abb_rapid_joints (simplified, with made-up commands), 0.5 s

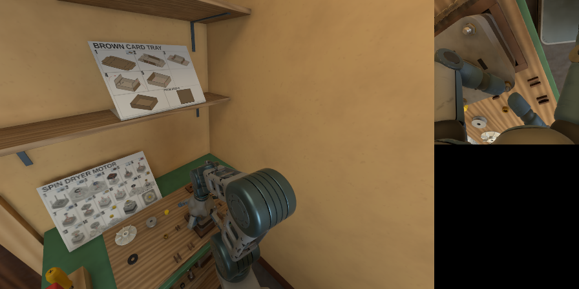R joints 3 -9 -19 145 -4 49 -118, 444 36 102, 8 5 -100, -61 80 -1, 12, tips 0 -16 128, 118 0 143, 0 15 128, -117 0 143. Torso joints 581. Base. Camera 24 131 728, 80 -33 -50, -38 -93 0
MoveAbsJ [2.7,-9.4,-19.3,145.3,-3.9,49.1,-117.6], v10, fine, tool0;
g_MoveTo 12.2;
Set_thumb [0.0,-15.8,127.9];
Set_index [118.0,0.0,143.2];
Set_middle [0.0,15.5,128.0];
Set_ring [-117.5,0.0,143.5];
Set_torso [580.6];
Set_base [0.0,0.0,0.0];

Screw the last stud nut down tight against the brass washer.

MoveAbsJ [31.4,-52.2,-18.1,146.9,-5.4,34.5,-102.6], v400, fine, tool0;
Set_thumb [0.0,-16.2,128.0];
Set_index [124.0,0.0,137.9];
Set_middle [0.0,15.6,127.9];
Set_ring [-123.5,0.0,138.5];
